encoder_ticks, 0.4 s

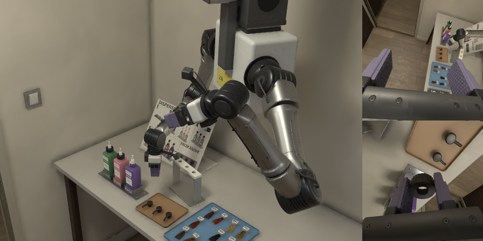R joints -5 34 -34 101 24 -77 55, 300 -263 176, 0 -1 -100, 35 94 -1, 37. L joints 21 58 23 125 -70 88 -14, 389 354 779, 43 -75 -51, -86 -51 3, 94. Torso joints 763. Base. Camera 743 1352 1313, -29 -84 -46, -95 32 1
1989,2432,1665,3193,2326,1168,2679,37,2286,2707,2311,3465,1251,3050,1887,94,763,0,0,2048

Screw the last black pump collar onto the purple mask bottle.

2060,2525,1590,3208,2416,1189,2388,32,2287,2707,2311,3465,1251,3050,1887,94,763,0,0,2048
